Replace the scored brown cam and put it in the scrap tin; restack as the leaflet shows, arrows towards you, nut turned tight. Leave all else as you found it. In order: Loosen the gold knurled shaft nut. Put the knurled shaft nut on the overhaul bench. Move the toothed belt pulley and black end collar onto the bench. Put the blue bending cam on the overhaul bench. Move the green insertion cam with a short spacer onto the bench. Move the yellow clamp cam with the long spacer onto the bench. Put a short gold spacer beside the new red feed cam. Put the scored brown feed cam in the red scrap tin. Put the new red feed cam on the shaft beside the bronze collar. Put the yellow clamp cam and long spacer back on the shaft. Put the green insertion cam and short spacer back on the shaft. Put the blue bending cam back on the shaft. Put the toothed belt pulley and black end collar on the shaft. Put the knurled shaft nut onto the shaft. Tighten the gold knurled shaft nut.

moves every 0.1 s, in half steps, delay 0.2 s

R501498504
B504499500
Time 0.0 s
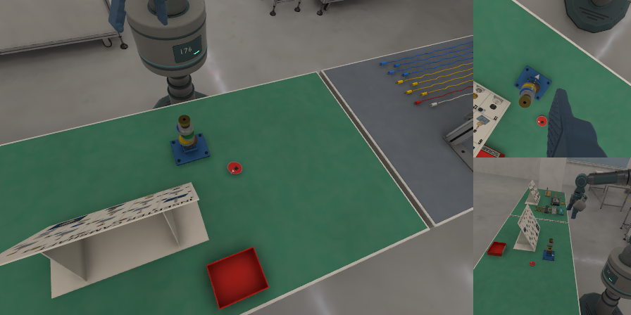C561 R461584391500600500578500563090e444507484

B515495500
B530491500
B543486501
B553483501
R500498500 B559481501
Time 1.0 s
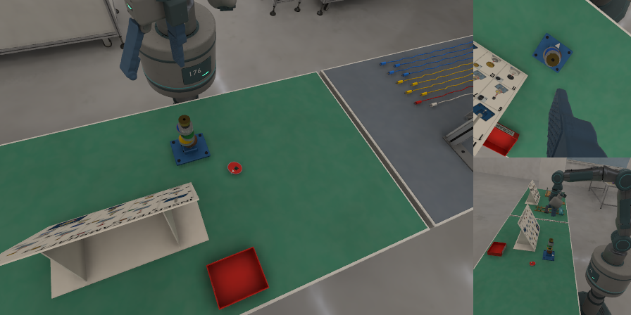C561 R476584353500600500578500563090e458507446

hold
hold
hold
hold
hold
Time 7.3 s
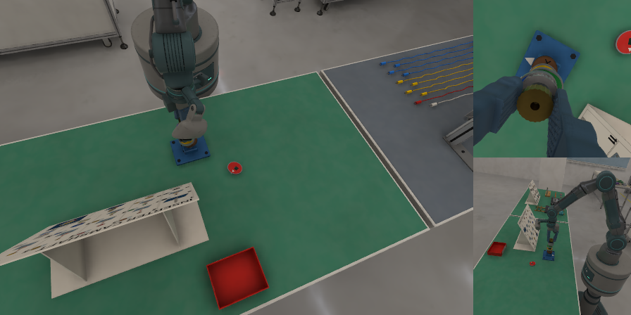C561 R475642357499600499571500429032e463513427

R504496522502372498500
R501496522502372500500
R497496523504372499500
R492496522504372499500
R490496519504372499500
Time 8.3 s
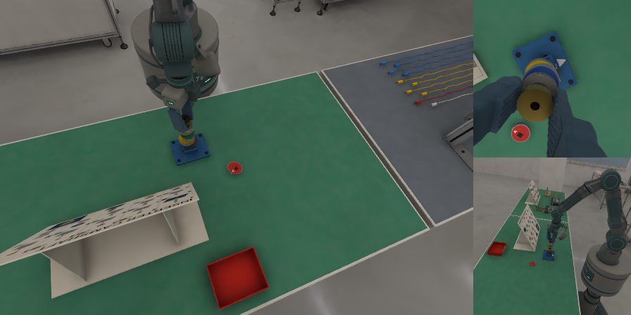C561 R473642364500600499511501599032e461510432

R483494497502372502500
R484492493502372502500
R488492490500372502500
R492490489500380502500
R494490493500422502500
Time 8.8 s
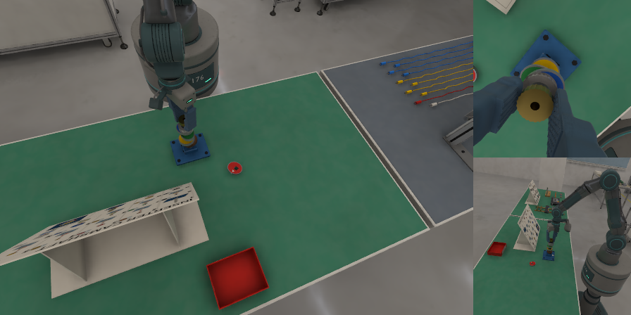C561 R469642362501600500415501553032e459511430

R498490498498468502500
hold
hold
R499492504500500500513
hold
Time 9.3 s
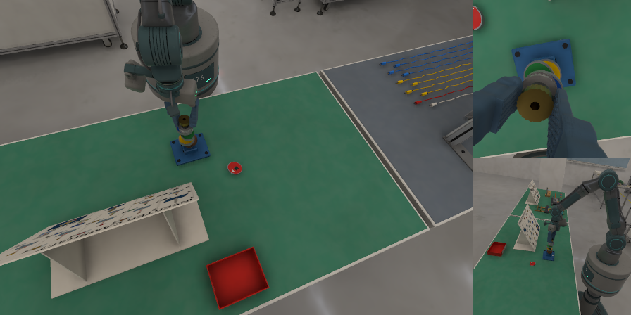C561 R468641360500600500400500510032e459511429

hold
hold
R498498502500510500500
R498498511500550500500
R500498520500596500500
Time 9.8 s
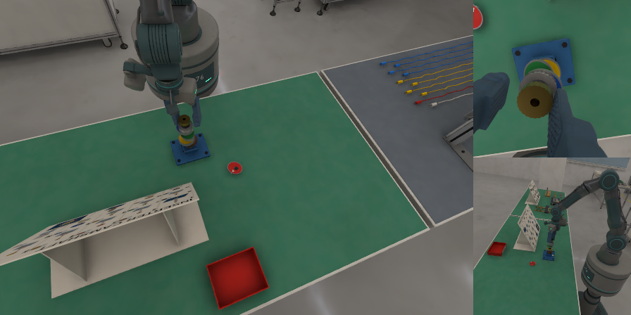C561 R468641361500600500401500510045e459511430

R507498523500622502500
R513498522500628502500
R518498517500630500500
R521498512500630500500
R522498508500628500500
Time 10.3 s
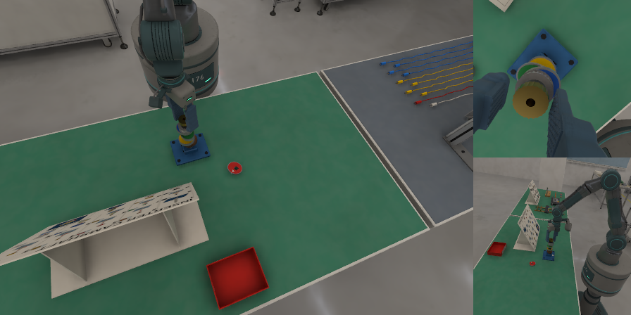C561 R469641364500600500444500583045e460510432

R523498501500628500500
R524498497498628500500
R521498492500628500500
R518498488500628500500
R515498485500628500500
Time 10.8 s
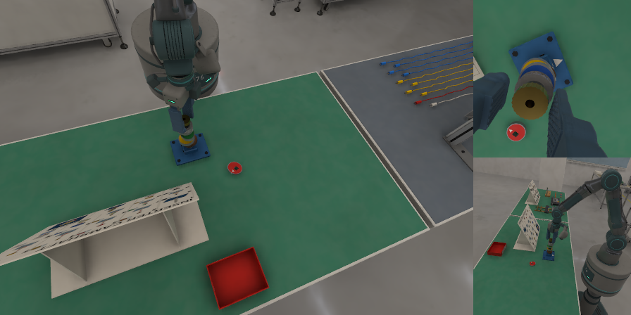C561 R475641365500600500551500586045e462511432

R510498481498628500500
R504498481498628500500
R498498480498630500500
R494498481498630500500
R490498482498628500500
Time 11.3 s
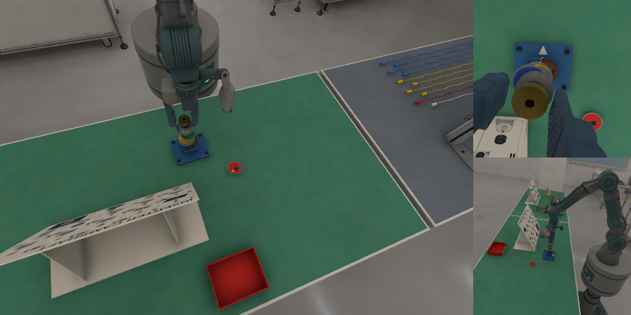C561 R477641360500600500600500491045e463513428

R487498484498628500500
R483498489498628500500
R478498494498628502500
R478498502500628502500
R481498508500620500460
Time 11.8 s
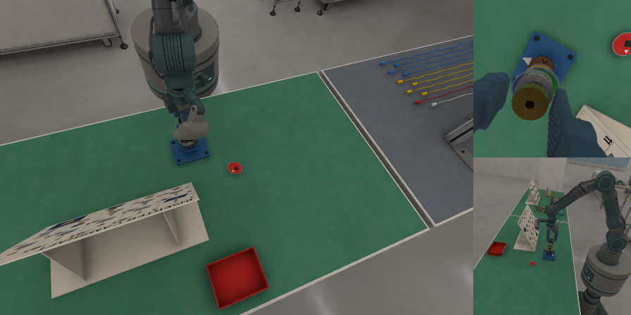C561 R474641355500600500535500406045e462514425

R488498509498578500460
R495496507498532502460
R501498504500504502460
R502498502500498500490
R502496502500498500490
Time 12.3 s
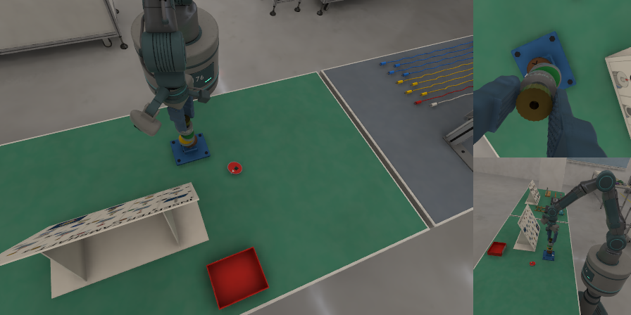C561 R471641356500600500467500406033e461513426

R502496502500490500490
R508496500500450500500
R516496501500404500500
R519496504500376498500
R520496508502372498500
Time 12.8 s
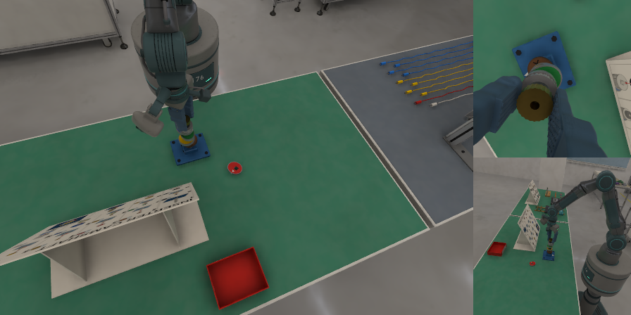C561 R471641356499600500489500401033e461513426

R519496512502372498500
R515496515502372498500
R512496520502372498500
R508496521502372498500
R505496524502372500500
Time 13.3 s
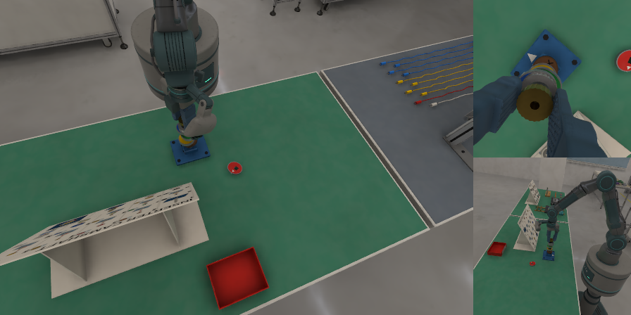C561 R476641358499600499584500446033e463513427

R501496524502372500500
R497496523502372500500
R492496522502372500500
R488496519504372499500
R485496517502372500500
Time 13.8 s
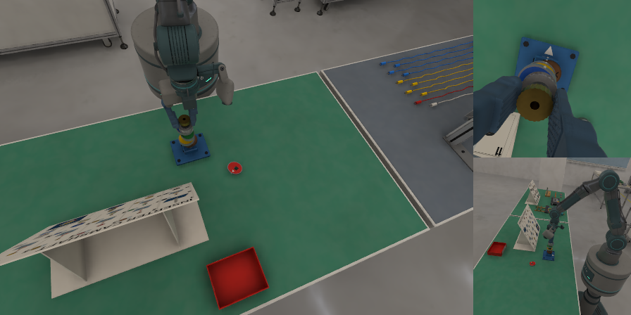C561 R476641362500600499585501553033e462511431

R482496512502372502500
R481496508502372502500
R480496504502372502500
R482496500502372502500
R483494495502372502500
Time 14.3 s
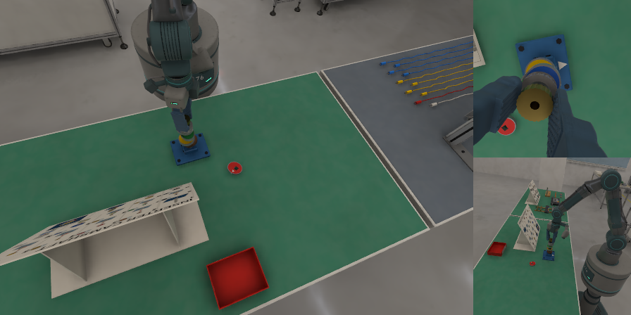C561 R472641364501600499489501599033e460510432

R486494491500372502500
R489492488500372502500
R491490488498380502500
R496490491498420502500
hold
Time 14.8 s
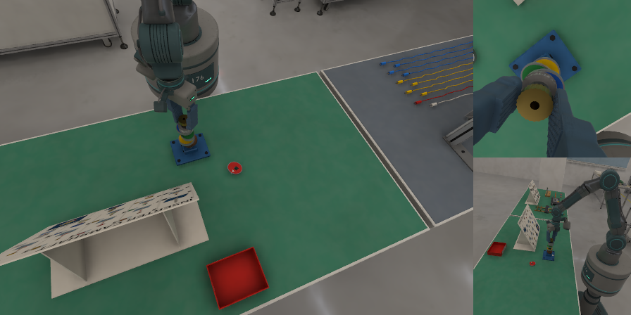C561 R468641361501600500406501534033e459511430

hold
hold
R498492502500500500512
hold
hold
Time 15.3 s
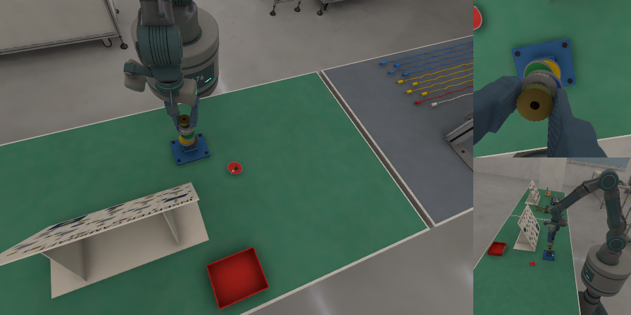C561 R468641360500600500401500510033e459511429

R501498504
R502498508500526500500
R499498516500574500500
R501498524498614500500
R509498525498628502500
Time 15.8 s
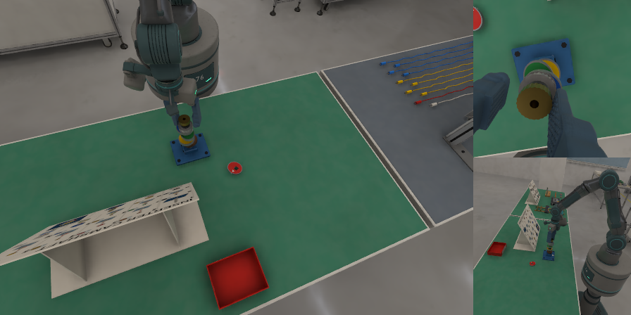C561 R468640361500600500402500522045e459511430

R516498519500628502500
R521498514500628500500
R522500510500628500500
R524498505500628500500
R522498499500628500500
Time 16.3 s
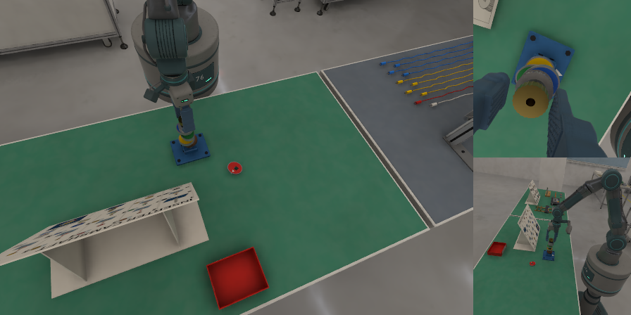C561 R471641365500600500475500597045e461510433

R521498494498630500500
R518498490498630500500
R518498486500628498500
R513498483500628498500
R506498480498628500500
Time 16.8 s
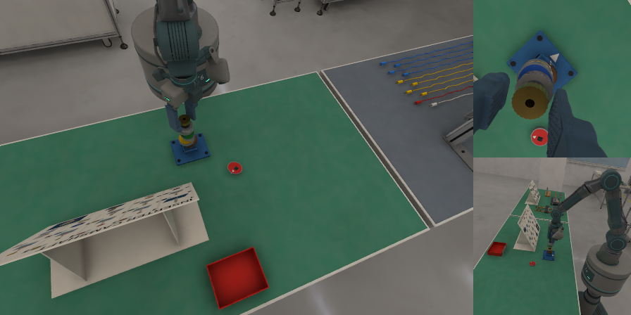C561 R476641363499600500577501564045e463511431

R502498481498628500500
R498498480498628500500
R492498481498628500500
R488498482498628500500
R483498487498628500500
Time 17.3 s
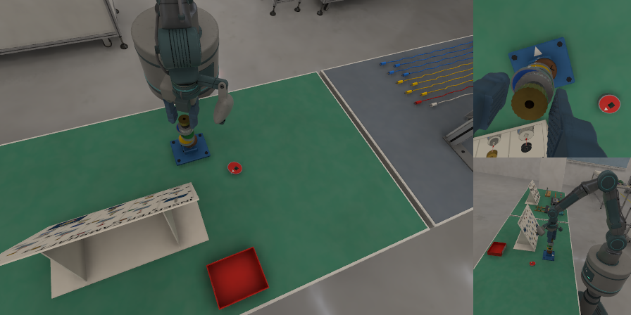C561 R477641358500600500591500459045e463513427

R480498492500628500500
R479498498500628502500
R479498506500628502500
R484498510498602502460
R491498508498554500460
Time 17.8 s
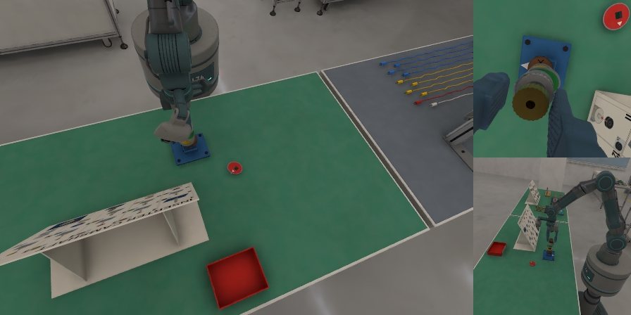C561 R473641355500600500502500400045e461514425

R499498504498514500460
R500498502500500500460
hold
hold
R504498501500472500500
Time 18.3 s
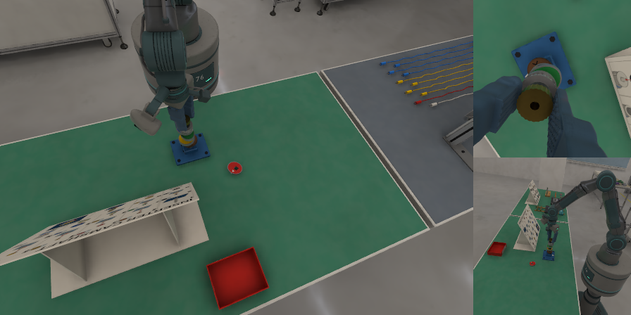C561 R471641356500600500467500405032e460513426

R512498500500424500500
R517498503500386500500
R519498504500374500500
R518498509500372498500
R517498513500372498500
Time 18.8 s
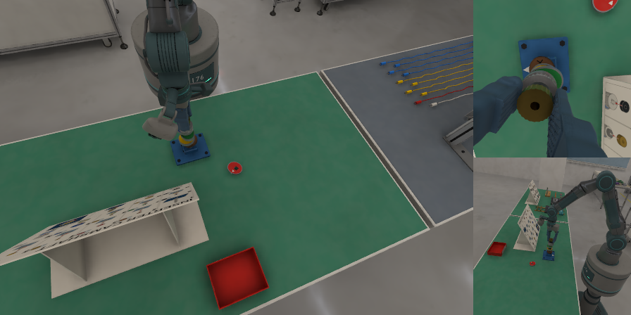C561 R473641356500600500522500402032e462513426

R513498516502372498500
R512496518502372498500
R508496521502372498500
R504496522502372498500
R499496523502372498500
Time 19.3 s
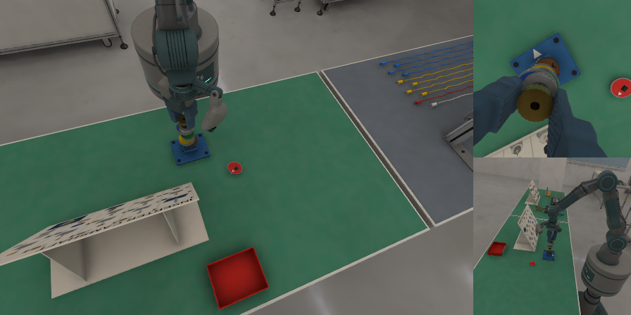C561 R476641359499600500597500477032e463512428

R496496521502372498500
R492496520502372500500
R487496517502372500500
R484496513502372500500
R484498511502372502500
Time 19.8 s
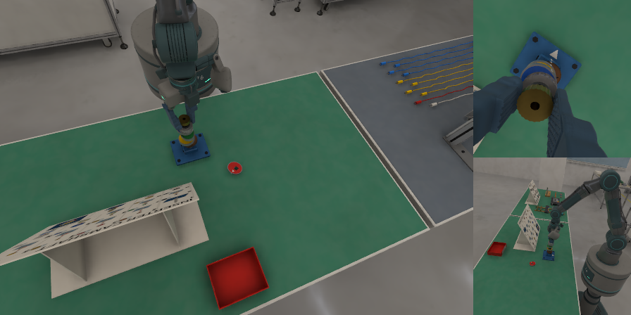C561 R475641363500600499563501578032e462511432

R483496506502372502500
R482496502502372502500
R483496497502372502500
R485494495502372502500
R488494490500372502500
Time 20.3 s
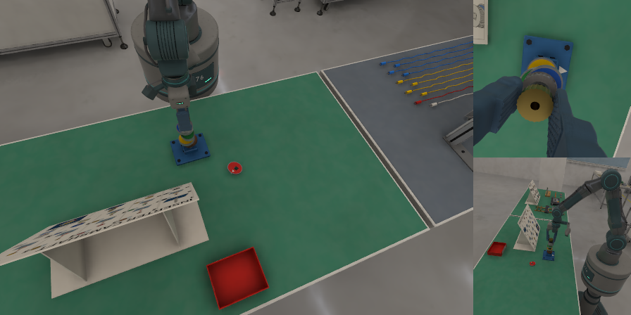C561 R470641364501600499457501590032e460510432

R491492488500372502500
R494492489498398502500
R497492496498444500500
hold
hold
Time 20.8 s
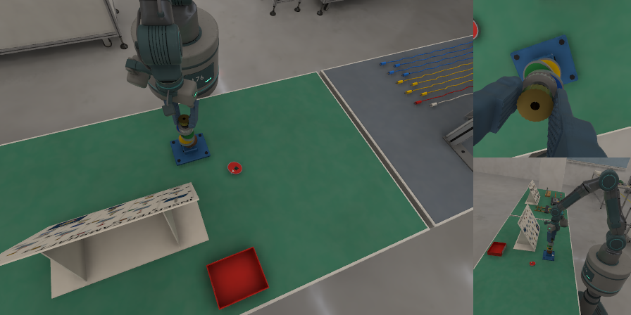C561 R468641360500600500401500512032e459511429

hold
R499492504500502500513
hold
hold
hold
R499498506498526502500
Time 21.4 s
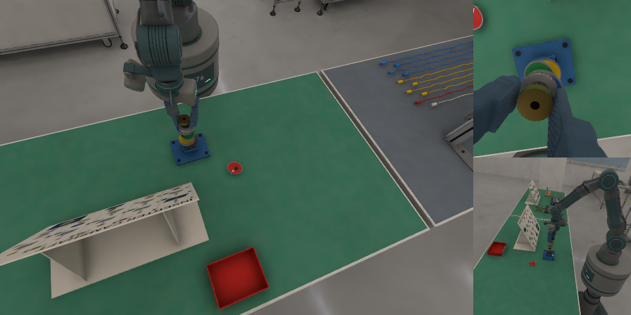C561 R468640361500600500401500510045e459511430

R499498515500574502500
R502498522500612500500
R509498523500628500500
R516498519498628500500
R522498516500628500500
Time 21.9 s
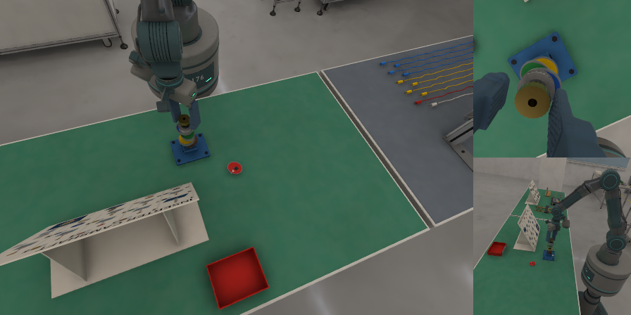C561 R468640363500600500420500560045e459510432

R522498510500628500500
R522498506500630500500
R522498499500630500500
R524498495500628500500
R520498490500628500500
